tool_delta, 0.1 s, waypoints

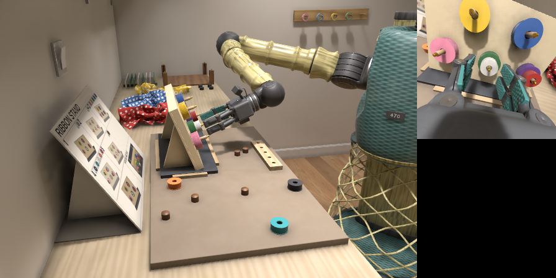R -7 360 1037, -92 37 -16, -17 0 99, 55. Base. Camera 1262, -1 37 93, 100 2 0

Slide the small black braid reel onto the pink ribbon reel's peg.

R487450457499477500500 B500500500
